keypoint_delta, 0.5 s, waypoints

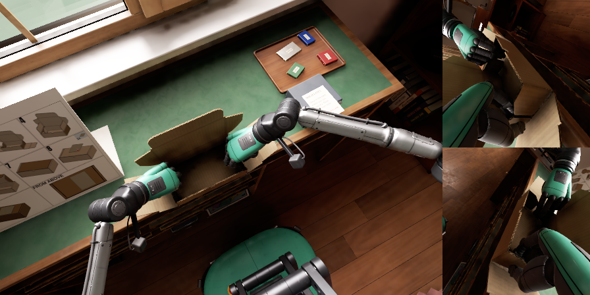R 25 668 218, -3 100 6, -93 -1 -37, 0, tips 17 44 121, 22 55 122, 8 57 120, -11 35 98, -21 39 94. L -181 671 164, -16 90 41, -93 0 -38, 0, tips 15 -38 124, 21 -50 125, 6 -50 126, -10 -43 56, -22 -42 51. Base. Camera 1476, -4 93 36, 100 5 0

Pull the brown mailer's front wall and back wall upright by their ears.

R499512502509499499501500495t505532480i498486494m497485491r500505506l499508508 L498501502501501499501501499t503480492i498516493m499507497r500500499l501500500 B500500500
